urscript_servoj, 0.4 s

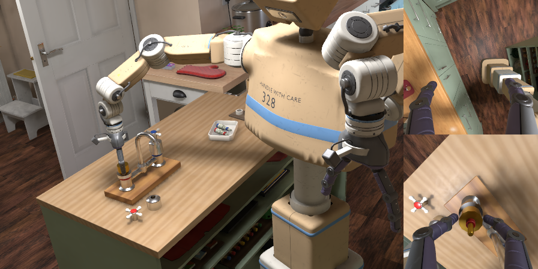R joints 93 60 -129 63 -57 17 -149, 362 -580 124, 0 0 -100, -40 -92 0, 47, tips 0 -32 145, 0 32 146. L joints -23 145 24 82 -85 50 -162, 366 455 483, 2 0 -100, 0 -100 0, 126, tips 0 75 146, 0 -74 147. Torso joints 669. Base. Camera 968 905 1015, -49 -75 -45, -81 58 -10
servoj([1.6269, 1.0556, -2.2535, 1.1054, -0.9978, 0.2960, -2.6068]) # right
rq_move(160) # right
set_thumb([0.000, -0.032, 0.145]) # right
set_index([0.000, 0.032, 0.146]) # right
servoj([-0.3980, 2.5389, 0.4140, 1.4252, -1.4756, 0.8735, -2.8199]) # left
rq_move(0) # left
set_thumb([0.000, 0.075, 0.146]) # left
set_index([0.000, -0.074, 0.147]) # left
set_torso([0.669])
set_base([0.000, 0.000, 0.0000])

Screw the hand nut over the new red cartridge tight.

servoj([1.6306, 1.0578, -2.2496, 1.1133, -1.0029, 0.2906, -2.5986]) # right
set_thumb([0.000, -0.031, 0.145]) # right
set_index([0.000, 0.031, 0.146]) # right
set_base([0.000, 0.000, -0.0002])
